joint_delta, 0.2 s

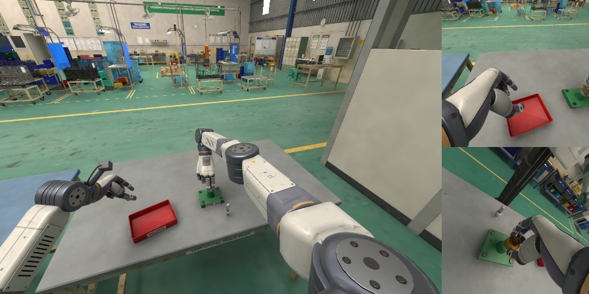R joints 79 30 -91 17 109 -113 -156, 579 -413 93, 0 2 -100, -81 58 1, 28, tips 15 24 124, 24 67 125, 5 66 125, -10 42 56, -22 42 51. L joints 57 5 -49 75 45 -62 50, 656 -119 187, -10 -56 -82, -98 18 0, 21, tips 15 -22 124, 15 -72 126, 6 -43 74, -10 -40 67, -21 -39 60. Torso joints 759. Base. Camera 118 -60 644, 63 -58 -52, -67 -74 0

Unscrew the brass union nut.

R505485480502463488431485t502525493i498486496m500490496r500500500l501500500 L500500500501499499501501t500500500i500500500m500500500r500500500l500500500 B500500500
